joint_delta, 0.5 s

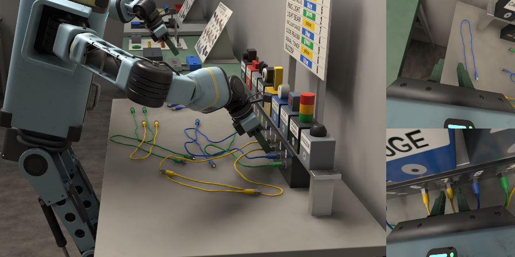R joints 86 50 -90 96 -133 57 58, 591 -287 53, 55 0 -84, 2 -100 1, 26. L joints 114 102 -101 141 -116 65 45, 366 416 196, 56 1 -83, 2 -100 0, 33. Torso joints 487. Base. Camera 248 -1784 649, 8 94 -33, 100 -9 0

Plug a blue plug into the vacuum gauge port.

R508520506539502520508510 L500501500501500500500500 B500500500
